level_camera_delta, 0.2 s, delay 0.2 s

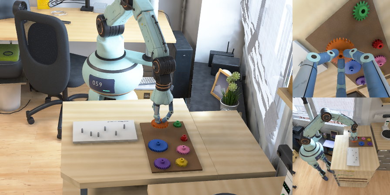R 119 968 1504, 2 100 -4, 55 -4 -84, 13, tips 0 -15 147, 11 7 146, -13 7 146. Base. Camera 1042, 3 50 87, 100 -6 0

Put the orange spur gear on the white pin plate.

R416479493500514501487t500507497i492494495m506496496 B500500500
